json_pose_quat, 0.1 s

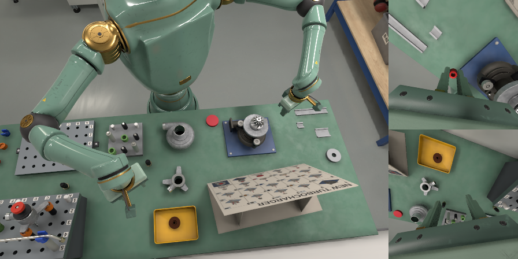R 460 -403 256, 0 0 -100, 0 -100 0, 58. L 500 268 102, 0 0 -100, 1 -100 0, 18. Base. Camera 683 -344 1014, -33 25 -91, 58 81 1
{"right": {"position": [0.460, -0.403, 0.256], "rotation": [0.001, 1.000, -0.001, 0.000], "gripper": 0.058}, "left": {"position": [0.500, 0.268, 0.102], "rotation": [0.001, 1.000, 0.007, 0.000], "gripper": 0.018}, "base": [0.000, 0.000, 0.000]}

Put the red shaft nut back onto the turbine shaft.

{"right": {"rotation": [0.002, 1.000, -0.001, 0.000]}, "left": {"position": [0.499, 0.254, 0.158], "rotation": [0.000, 1.000, 0.006, -0.004], "gripper": 0.008}}
